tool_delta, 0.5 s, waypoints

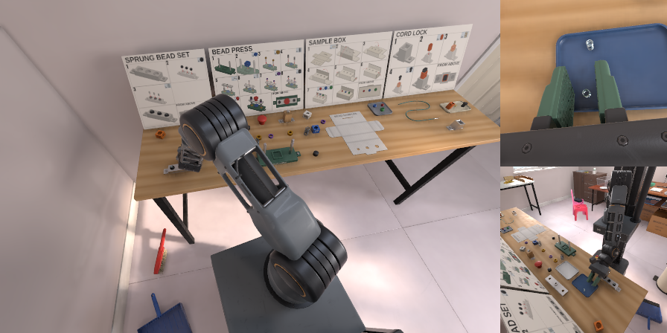R -235 670 573, -21 58 79, 97 0 26, 24. Camera 703, 0 81 58, 100 0 0

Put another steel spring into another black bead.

R500500500500500500486
